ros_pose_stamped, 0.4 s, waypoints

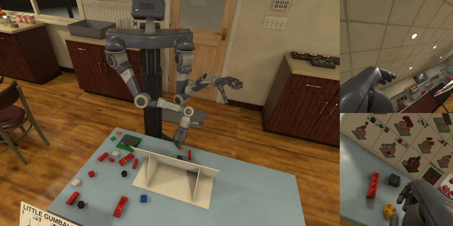R 412 173 23, 0 -1 -100, 85 -53 0, 12, tips 18 28 106, 17 66 108, 6 43 74, -10 40 66, -22 39 60. L 467 392 448, 89 24 -38, -36 -10 -93, 96, tips 15 12 123, 21 -106 124, 4 -106 125, -13 -107 122, -28 -104 102. Base. Camera 1244 -9 955, -78 10 -61, 10 99 3
right_pose: {position: {x: 0.4120, y: 0.1733, z: 0.0230}, orientation: {x: 0.875, y: 0.484, z: -0.003, w: 0.002}}
right_gripper: {position: 0.0121}
right_thumb: {thumb_x: 0.0175, thumb_y: 0.0278, thumb_z: 0.1060}
right_index: {index_x: 0.0173, index_y: 0.0663, index_z: 0.1076}
right_middle: {middle_x: 0.0063, middle_y: 0.0434, middle_z: 0.0741}
right_ring: {ring_x: -0.0098, ring_y: 0.0402, ring_z: 0.0661}
right_little: {little_x: -0.0216, little_y: 0.0391, little_z: 0.0598}
left_pose: {position: {x: 0.4669, y: 0.3915, z: 0.4476}, orientation: {x: -0.658, y: 0.504, z: -0.339, w: 0.444}}
left_gripper: {position: 0.0960}
left_thumb: {thumb_x: 0.0150, thumb_y: 0.0120, thumb_z: 0.1231}
left_index: {index_x: 0.0211, index_y: -0.1057, index_z: 0.1242}
left_middle: {middle_x: 0.0040, middle_y: -0.1062, middle_z: 0.1253}
left_ring: {ring_x: -0.0125, ring_y: -0.1069, ring_z: 0.1216}
left_little: {little_x: -0.0282, little_y: -0.1044, little_z: 0.1022}
base: {forward: 0.0000, left: 0.0000, turn_left: 0.000}

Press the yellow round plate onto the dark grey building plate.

right_pose: {position: {x: 0.4130, y: 0.1741, z: 0.0162}, orientation: {x: 0.874, y: 0.485, z: -0.001, w: -0.001}}
right_gripper: {position: 0.0120}
right_thumb: {thumb_x: 0.0176, thumb_y: 0.0276, thumb_z: 0.1061}
right_index: {index_x: 0.0172, index_y: 0.0667, index_z: 0.1076}
right_middle: {middle_x: 0.0063, middle_y: 0.0434, middle_z: 0.0742}
right_little: {little_x: -0.0210, little_y: 0.0390, little_z: 0.0594}
left_pose: {position: {x: 0.4668, y: 0.3901, z: 0.4481}, orientation: {x: -0.658, y: 0.505, z: -0.339, w: 0.445}}
base: {forward: 0.0001, left: 0.0000, turn_left: 0.000}
